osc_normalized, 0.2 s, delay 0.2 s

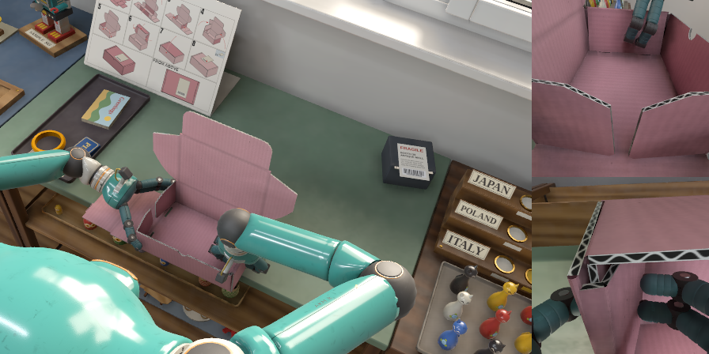R 448 -113 786, 28 1 -96, -3 100 1, 23, tips 0 -19 126, 12 23 128, -12 20 127. L 458 100 796, 4 -96 -28, -100 -4 0, 126, tips 0 94 133, 12 -92 135, -12 -92 135. Base. Camera -152 -328 1861, 61 20 -77, 44 -89 11

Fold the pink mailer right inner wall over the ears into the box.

[-0.007, -0.013, 0.007, -0.005, -0.092, -0.002, 0.91, 0.000, 0.013, -0.007, 0.000, -0.018, -0.004, 0.000, -0.020, -0.010, 0.000, 0.000, 0.000, 0.000, 0.000, 0.000, -0.99, 0.000, 0.000, 0.000, 0.000, 0.000, 0.000, 0.000, 0.000, 0.000, 0.000, 0.000, 0.000]
